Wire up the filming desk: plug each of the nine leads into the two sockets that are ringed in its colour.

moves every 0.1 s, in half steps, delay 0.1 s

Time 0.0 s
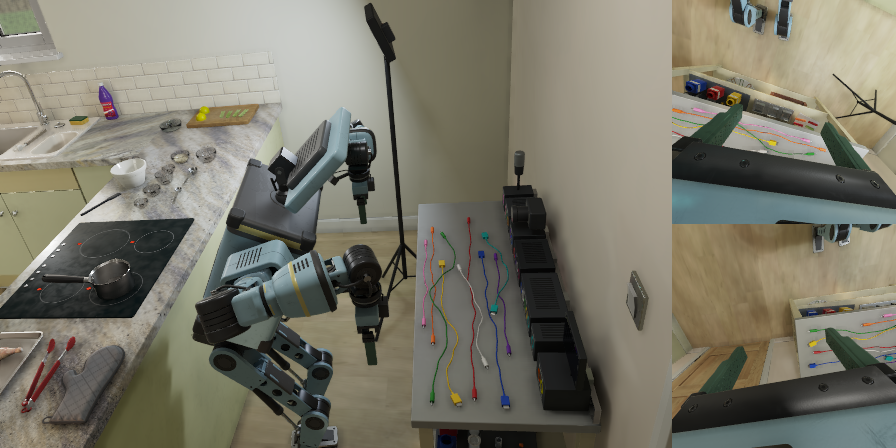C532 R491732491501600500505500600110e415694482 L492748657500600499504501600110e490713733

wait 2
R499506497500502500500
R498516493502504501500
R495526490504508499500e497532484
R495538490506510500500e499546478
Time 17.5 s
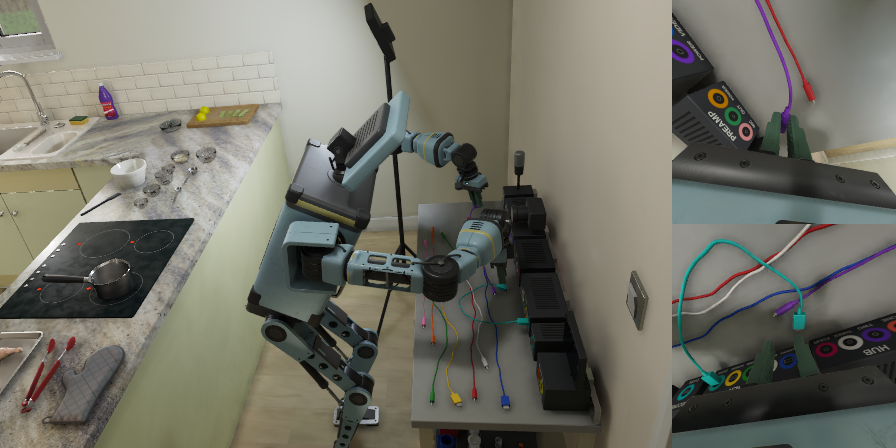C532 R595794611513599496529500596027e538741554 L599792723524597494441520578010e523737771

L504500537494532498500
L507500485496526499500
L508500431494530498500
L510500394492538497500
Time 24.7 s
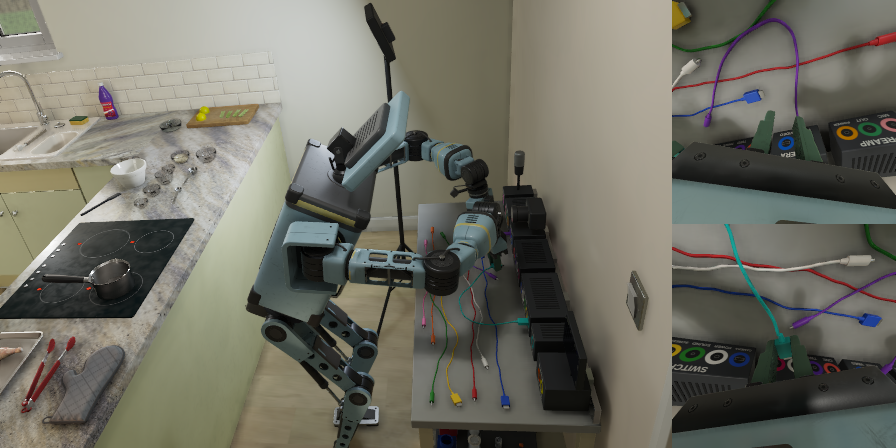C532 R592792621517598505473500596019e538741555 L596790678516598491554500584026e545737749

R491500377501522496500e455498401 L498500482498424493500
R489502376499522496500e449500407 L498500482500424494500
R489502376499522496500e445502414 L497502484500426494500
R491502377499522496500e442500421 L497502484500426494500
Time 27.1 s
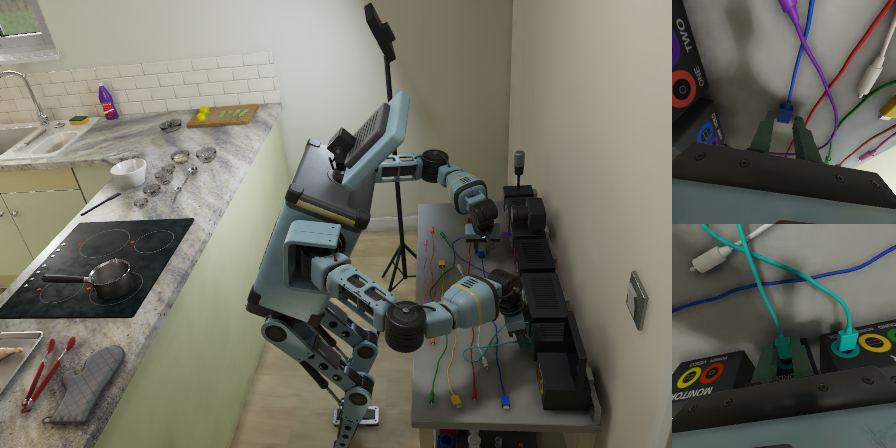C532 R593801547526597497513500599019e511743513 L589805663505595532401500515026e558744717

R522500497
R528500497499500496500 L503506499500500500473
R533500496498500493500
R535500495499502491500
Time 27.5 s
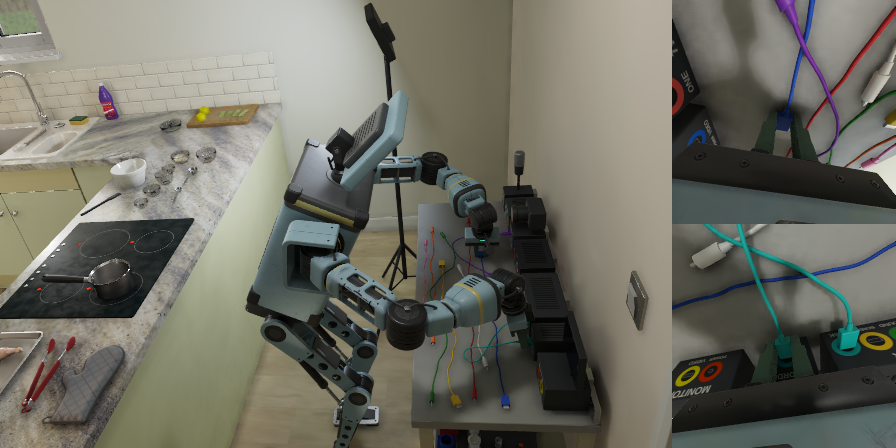C532 R594800547524597497513500599019e512743515 L589807663505595532401500515020e557746716

R533500496499502489500
R533502496501500485500
R533502496499500483500 L504504499
R531502496499500485500
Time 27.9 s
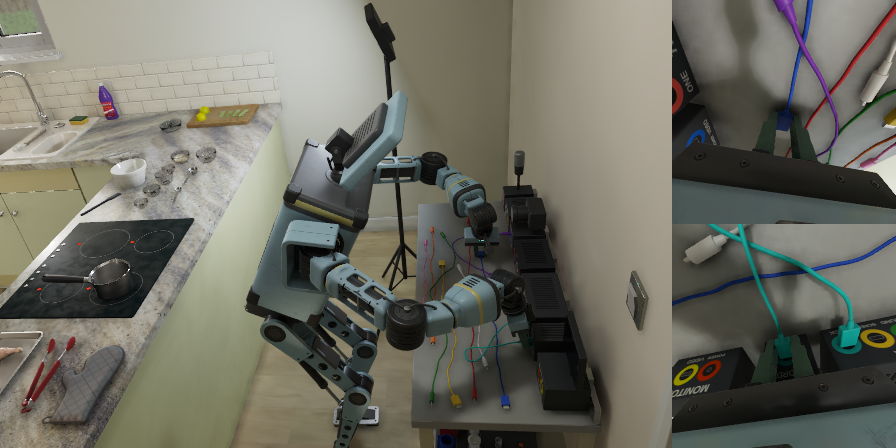C532 R595801547527596496514500599019e512744515 L589807663505595532401500515019e557746716

R522500497499500491500
R513498498501500498500
R506498500502500501500
R502498501500500500500
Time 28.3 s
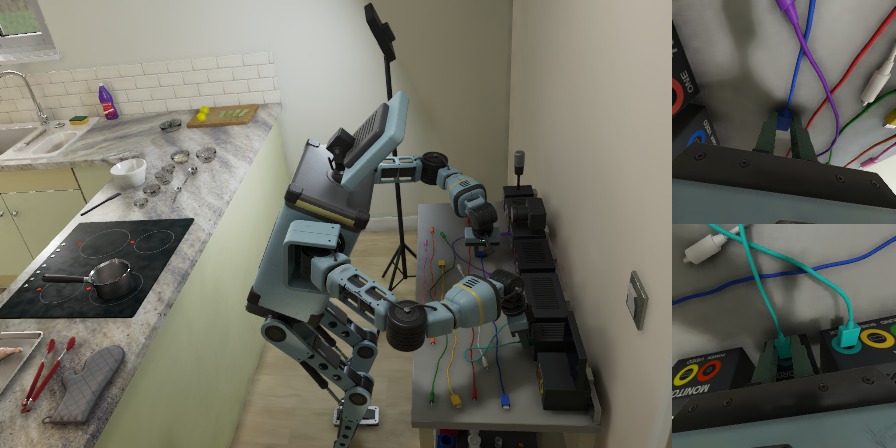C532 R595801547526596496514500599019e512744514 L589807663504595532401500514019e557746716

R502498501500500500500
hold
hold
R500498500500500500510 L502484501
R500498500500500500508 L502464501500504500500
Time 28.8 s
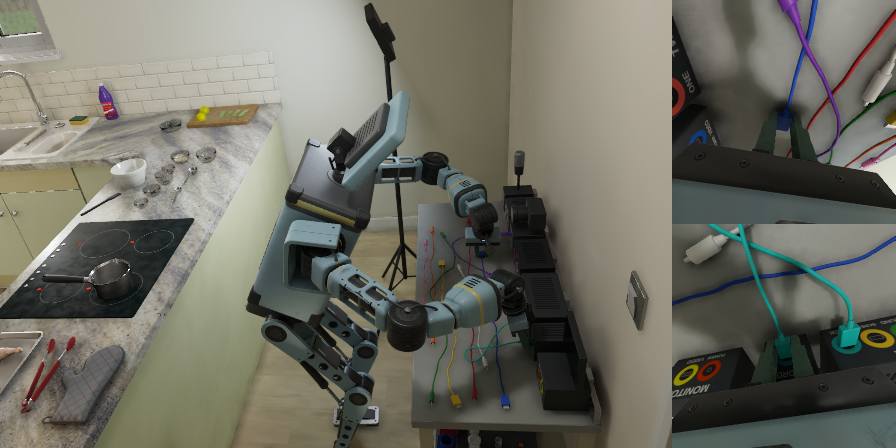C532 R595801547526596496514500599019e512744514 L589807663504595532401500514019e557746716

L506452502500528500500e502466513
R497498501 L509454503500554500500e499462521
R493484502 L513460504500566500500e497466528
R489468501500504500500e494480492 L516470510500566500500e494474532
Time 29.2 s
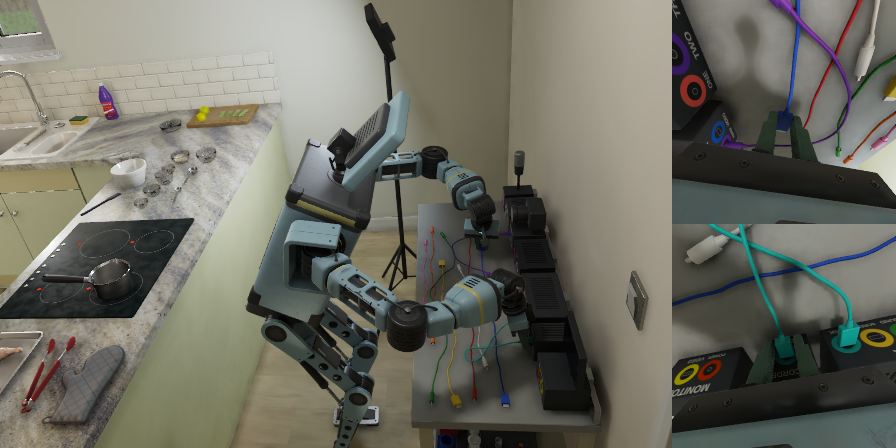C532 R595800547526596496514500599027e512743514 L590799663511595530406500535019e557740719

R475460498501524503500 L517480512502564501500e492482535
R464460494505548504491 L521484513501562498500e489484539
R457474490507564504500 L522494516501564498500e485490544
R458484488508570503500 L526496517501570498500e482492547
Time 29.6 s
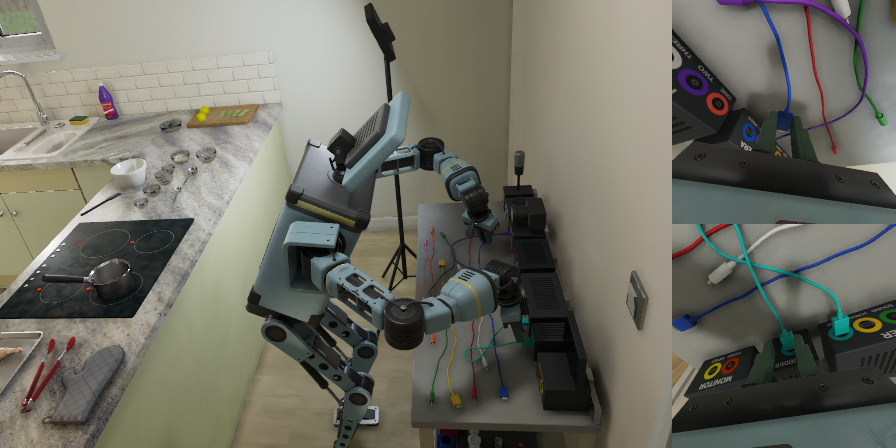C532 R590793546524597494532498595025e510740512 L594794666525594522434500575019e556735727

R457496490508572503500 L526504517500574500500e481498551
R457500490508572503500 L528508518500576500500e479500550
R458502488508574501500 L532512517501572498500e478504545
R460502488509574499500 L536516512499562497500e482506534
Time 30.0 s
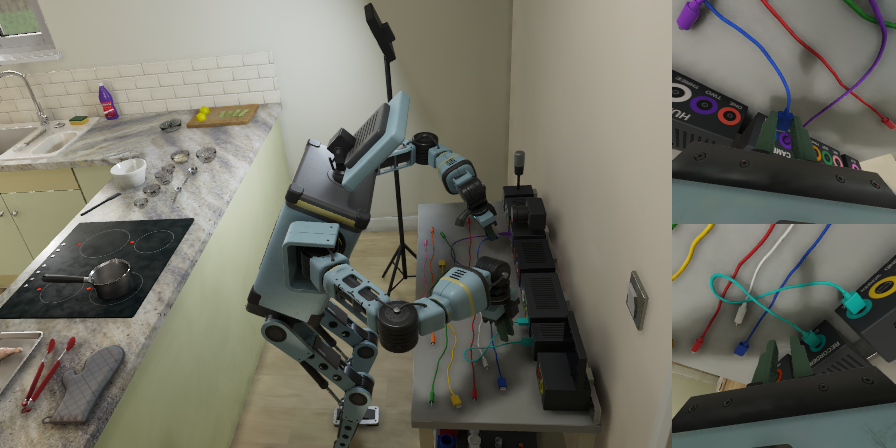C532 R580791544517598488576495565018e506739509 L600794669534594506482500598019e552734737

R455508489509572499500 L533524507500540500500
R453508490509566499500 L529524501500516500500
R455510489507552498500 L518516498
R461512491503532499500 L507508498
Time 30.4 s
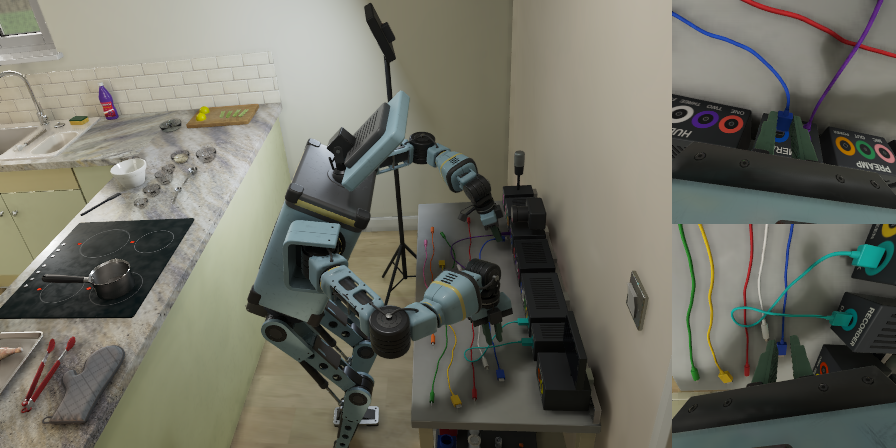C532 R571792542512598487598490517018e500740506 L608798671535594495513501599019e550736741

R477510494500516500500
R492504497
hold
R500500500
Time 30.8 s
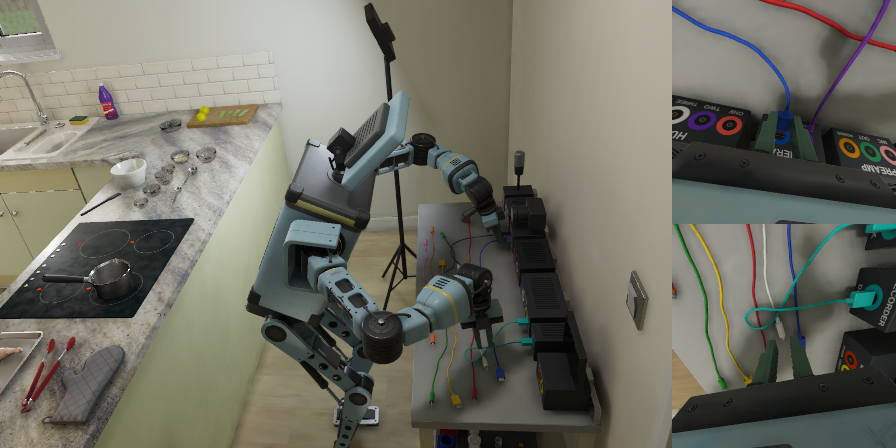C532 R565794540510599486599490501018e496741504 L608799671535593495513501599019e550737740

hold
hold
R499520497506498506500 L506498500
R500540494511498512500 L513498500
R500554494512500515500 L513500498
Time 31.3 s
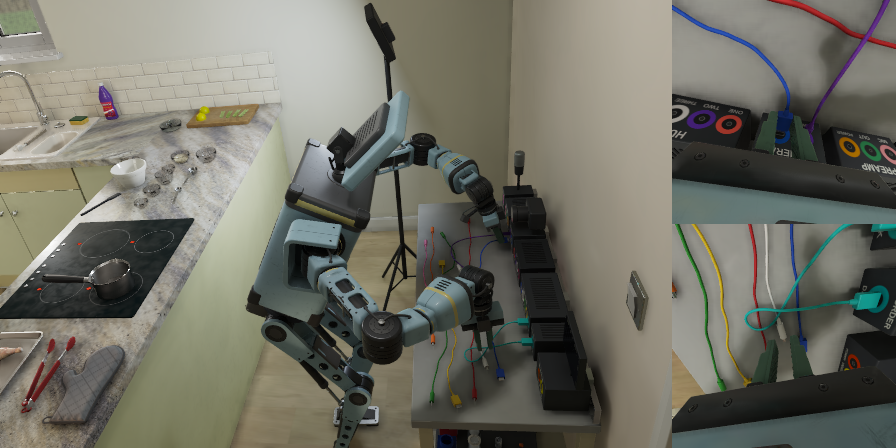C532 R565796540507599489600493502018e496741504 L609799671535593495513501599019e550737740

R500556494511500512500 L511500498
R499548497e505510504 L511500499
R501532498501500503500 L517500499501500498500
R502514501 L523500499
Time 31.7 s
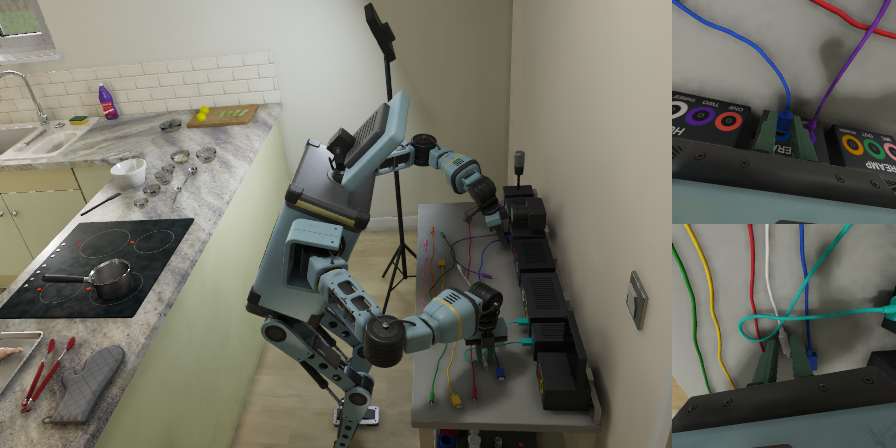C532 R565807539500600495600500502018e497745505 L611799670534594495513501599019e551737739

R502506501500500500482 L530502498499500496500
L533502496
L537502498499500491500
L532502498498500489500
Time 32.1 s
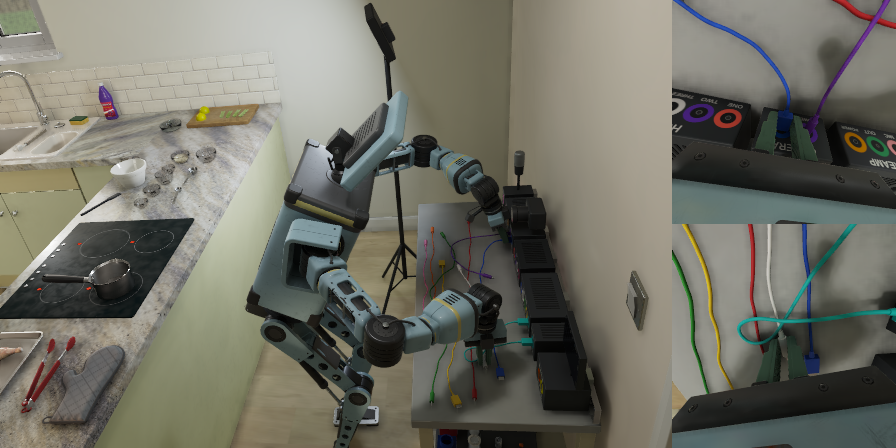C532 R565808539501600495600500502011e498746505 L612799670533594496514500599019e552738737

L535504497496498486500
L535504497497498484500
L533504496498498482500
L524502498498498489500
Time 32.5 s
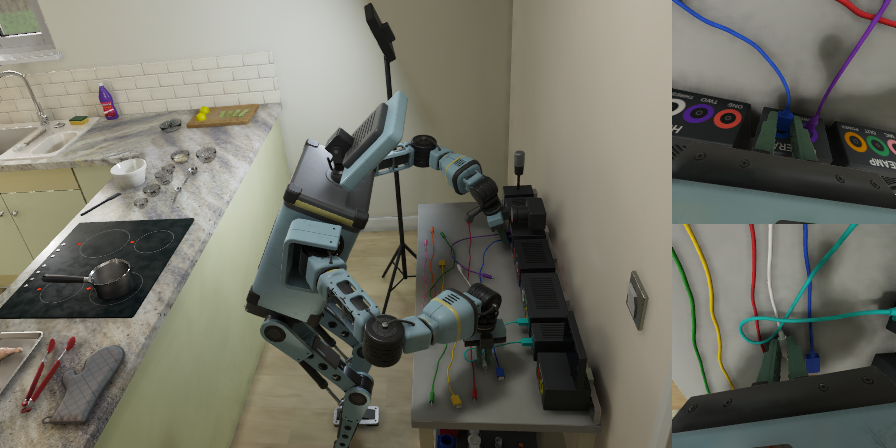C532 R564808539501600495600499502011e498746505 L612799670536593495514500599019e552738737

L515500501497498497500
L508500501498498499500
L502500501500500500500
L502500501500500500500
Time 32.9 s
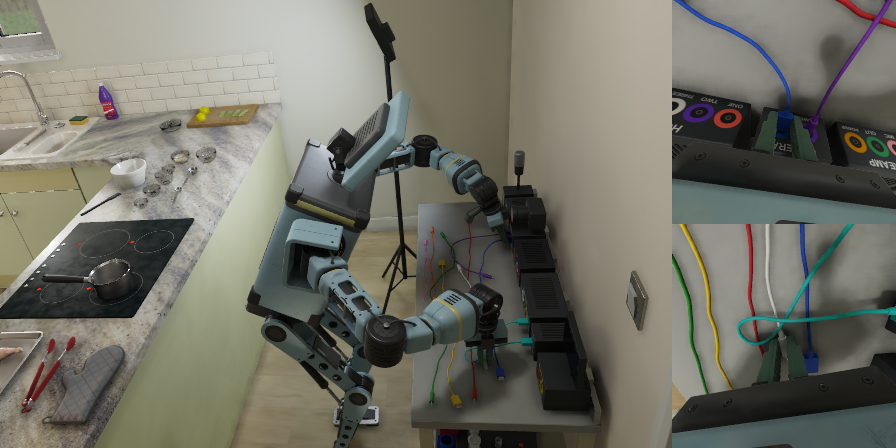C532 R565808539500600495600500502011e498745505 L612799670535593495514500599019e552738738

hold
hold
R500482500 L511500499499500502500e505492491
R502458501500496500500 L518500498501500504500
R506432508500482500500 L524500498
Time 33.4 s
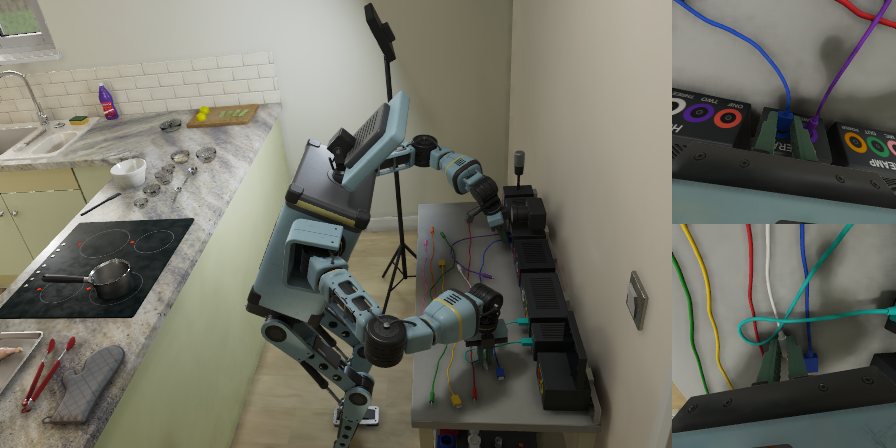C532 R565807539500600495600500502011e498745505 L612799670534594495514501599019e552737738

R513422523500468500500 L528502497
R530442556499452502500 L530504498498498489500
R545472587499440502500 L532504498496498480500
R552494604499430502500e576496555 L532506498496498475500
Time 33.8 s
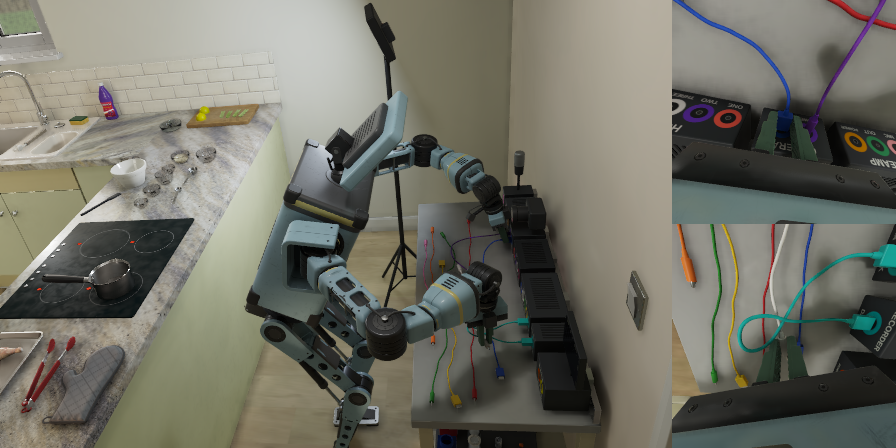C532 R567792545502600495597499525011e502741507 L612799670532595496514500599019e552737736

R552504608500426500500e574496561 L535506497496498475500
R553506611503422499500e571500566 L535504497499498485500
R553508611503422499500e567502571 L532502498499498497500
R556506610500426500500e564500579 L524500498497498501500
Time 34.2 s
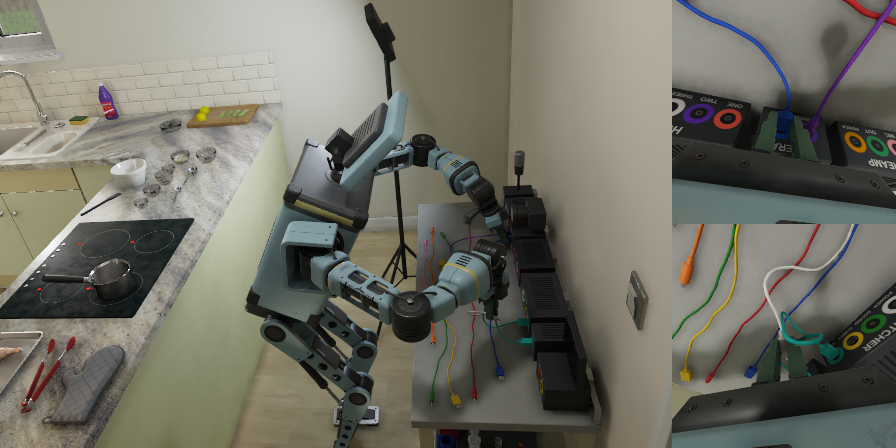C532 R577790569504600497569500572011e518740520 L612799670539592495514499599019e551737738

R556508610500430500500e562500586 L515500499500500500500
R557520599500440500500 L509500499498500499500
R554532577501456498500 L506500500498500499500
R542538544503474499500
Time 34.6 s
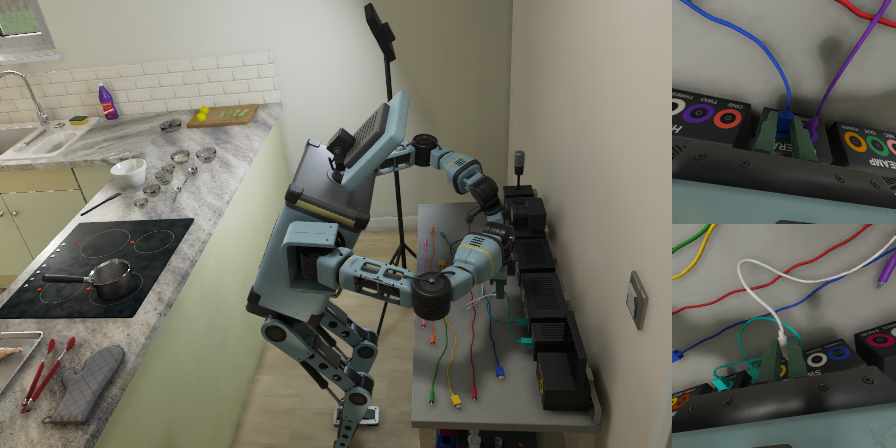C532 R589793591505600498525500597011e532741538 L612799670535594495514500599019e552737737

R530534510
R516524495 L504500499
R507512498
hold
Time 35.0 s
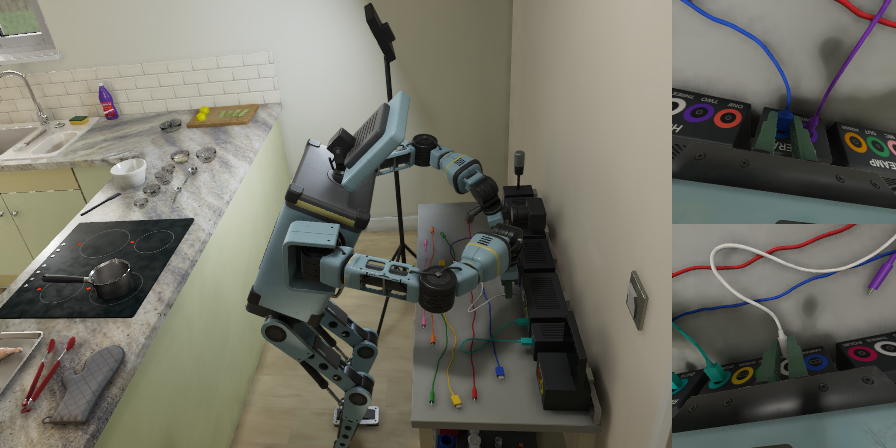C532 R596799597506600500513499599011e535744546 L612799670535594495514500599019e552737738

hold
R501500498
hold
L504500499501498498510
R507500498 L504500499501498498508
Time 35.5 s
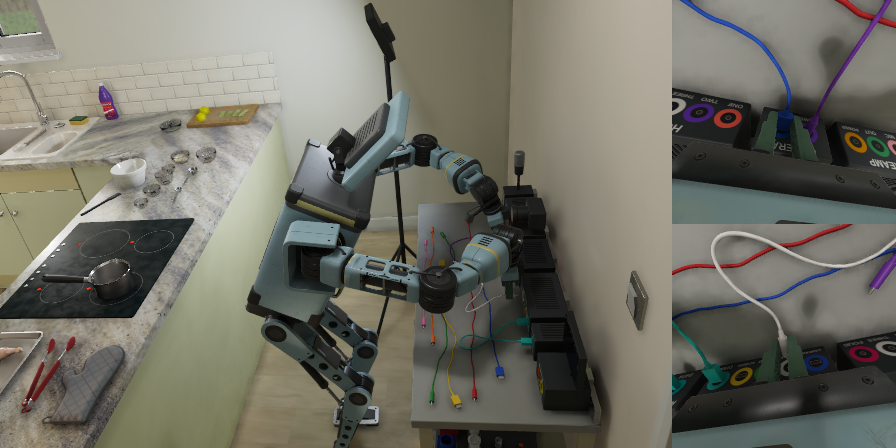C532 R596800597506600500513499599011e535744546 L612799670535594495514500599019e552737738

R513500498
R513500498
R511500498 L497498501
R511500499 L491482501
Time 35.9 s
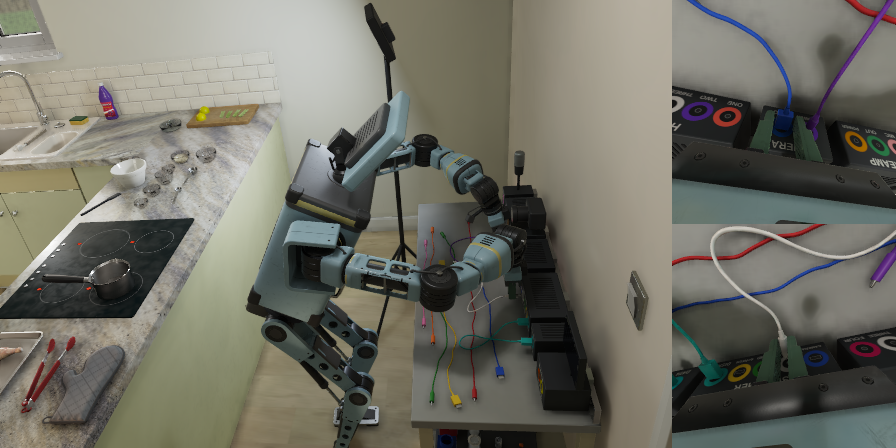C532 R598800596506600500514499599011e536744547 L613799670535593495513500599027e552737737

R511500499 L483462494499504502500
R513498500 L462456468501526511500
R516498497 L442462440504550518493
R520500496499500497500 L436476421509564524500e519478456
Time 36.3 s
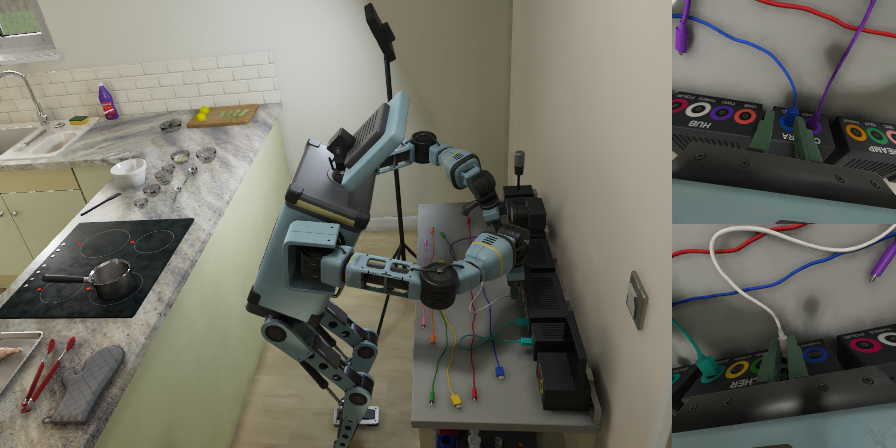C532 R600800596504600500514499599011e536744549 L607791666530595491526500597026e551734738

R527502496 L437490418511564525500
R529502495498500493500 L448496430509550518500
R531502496499500491500 L463500447507530511500
R529502495499502489500 L480500470
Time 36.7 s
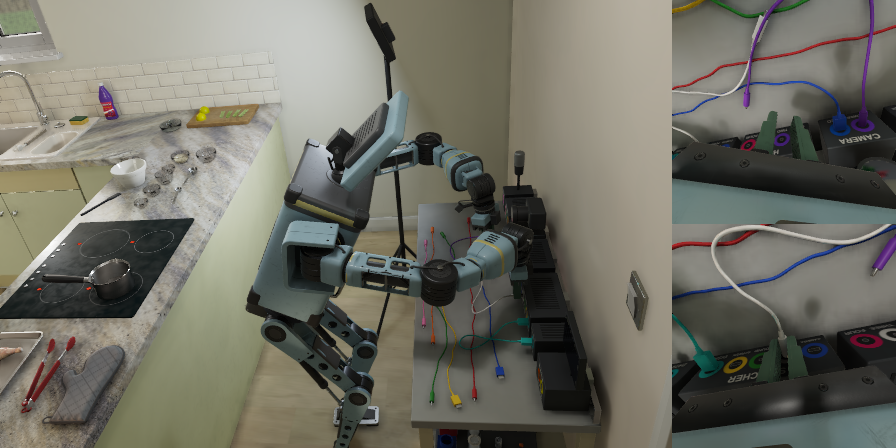C532 R602799596504600499513500599011e537744552 L593788650512599490563500578020e555731728

R531504496501502485500 L498502489501504503500
R531504496499500483500
R528504497
R520502496501500490500
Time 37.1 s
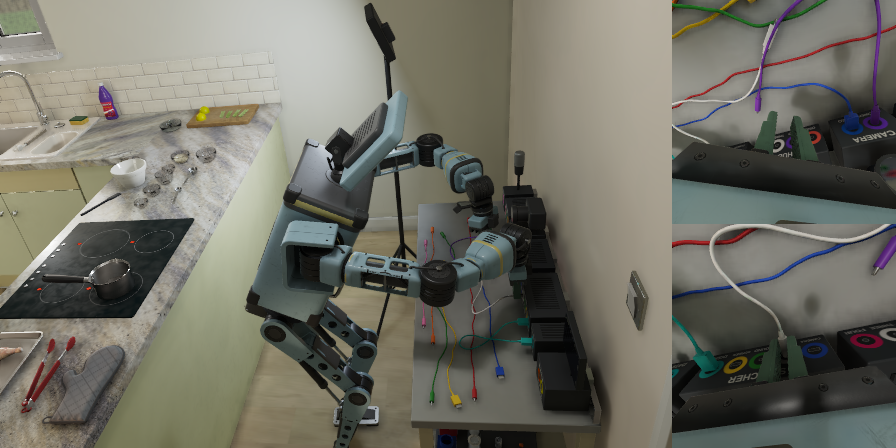C532 R602800596506600499513501599011e537744552 L591788647510599491566500575020e557731724

R511500498501500496500
R504500499501500498500
R500500500502500501500
R497500501
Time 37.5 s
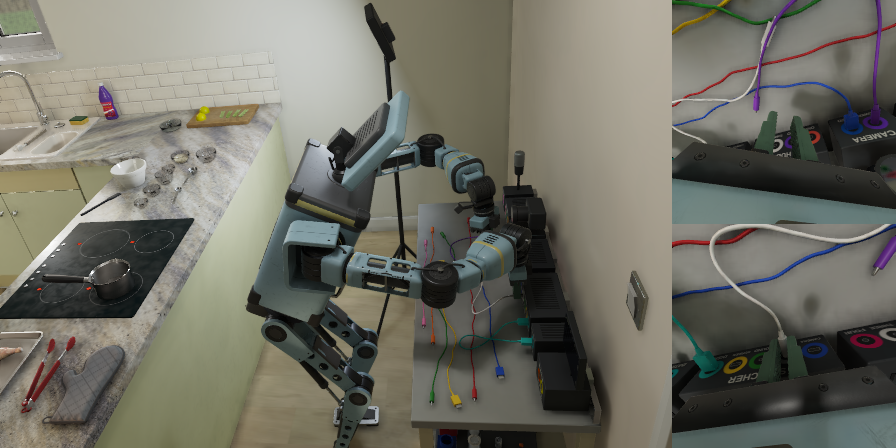C532 R602800596506600499513500599011e537744550 L592788647510599491565501576020e557731724

R497500501500500500500
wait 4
L498500499
hold
hold
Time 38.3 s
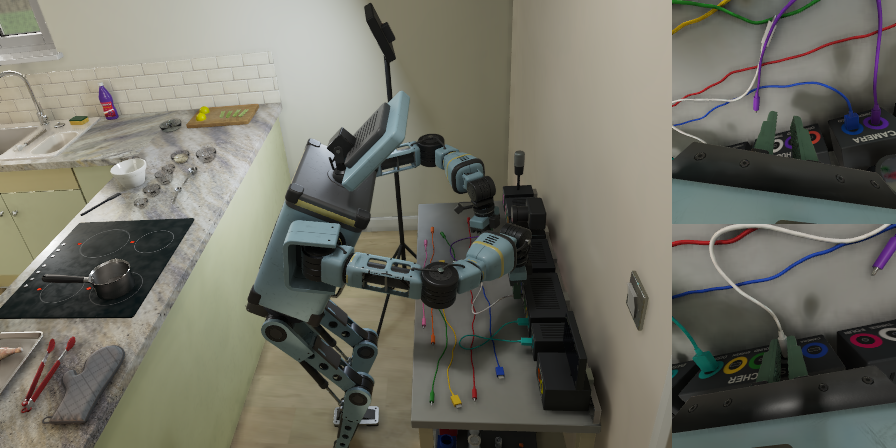C532 R602800596506600500513500599011e536744550 L592789647510599491565501576020e557731724

R497500501499500502510
R497500501499500502508
hold
hold
hold
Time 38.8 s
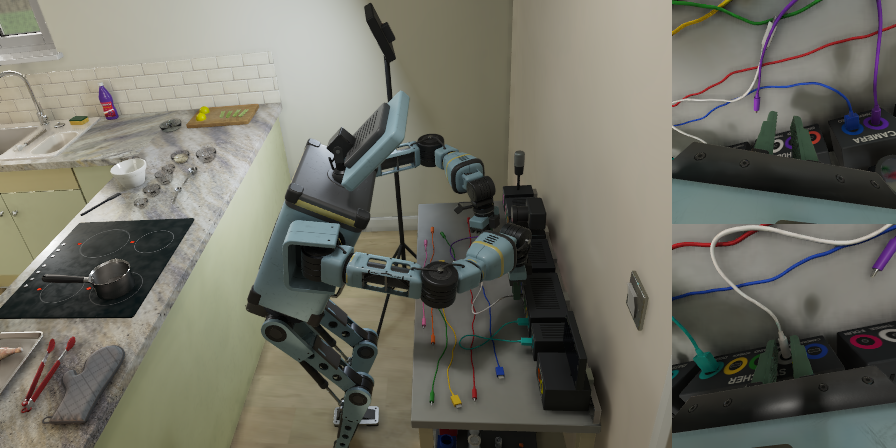C532 R601800596505600499513500599019e537744550 L592789647510599491565501576020e557731724

hold
R498496499 L497502497500500500497
R494480500e499484491 L491508478
R485464493501504498500e498478480 L482516458
R473460461501520498500e483480450 L477522444
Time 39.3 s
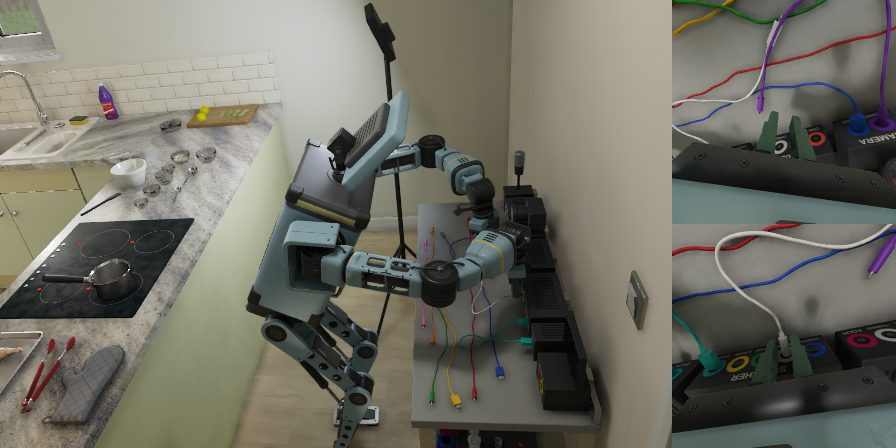C532 R601796596506600499514500599019e537743550 L590790644510599491565501576017e557732723

R462464426501538498508e467482421 L477522442
R458478399499558497500 L486514461
R457494389499570497500 L492506485
R459500389497576497500 L499500497498498499500
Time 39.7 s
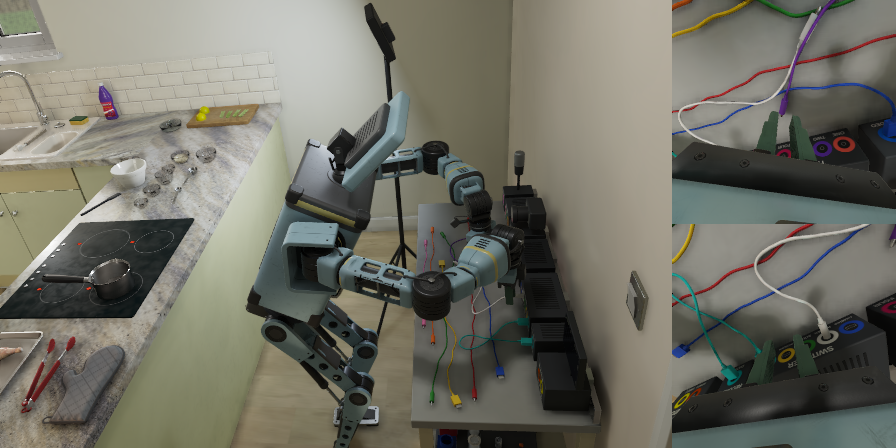C532 R592790579507600497546500589027e530739535 L586794634510599491565500576017e559734714

R460502392496578499500
R460504394496578499500e448496440
R460504392496576499500
R459508389494572498500
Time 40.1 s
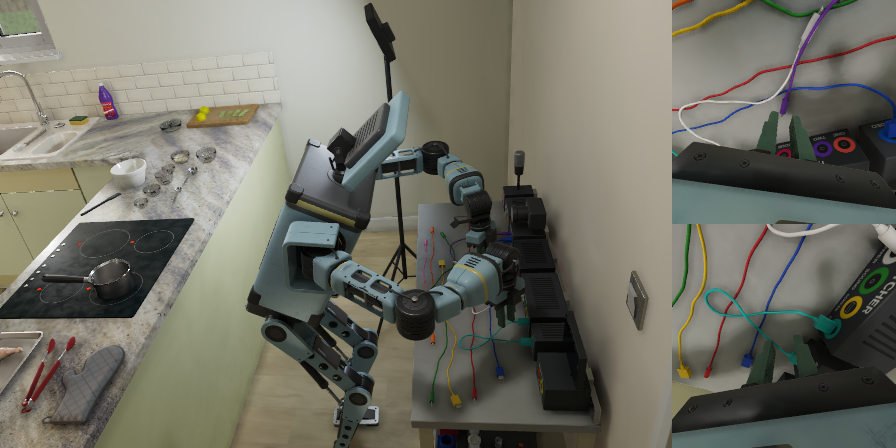C532 R583791555506599491587500549027e518740519 L586794634510599490565501576017e559734714

R457512389496564499500
R465512408498546499500
R476510435497526501500
R488506466
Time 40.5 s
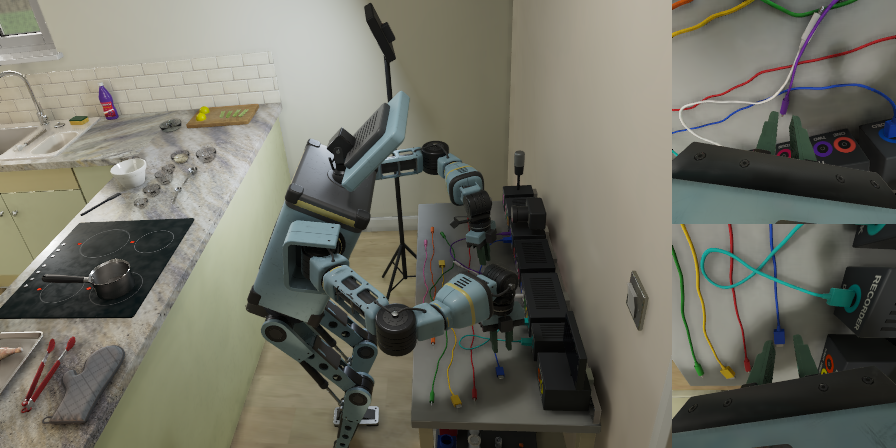C532 R575793534502599487600499510027e505741509 L586794634510599490565501576017e559734714

R496502488
R501500498500500500500
R500500500
hold
hold
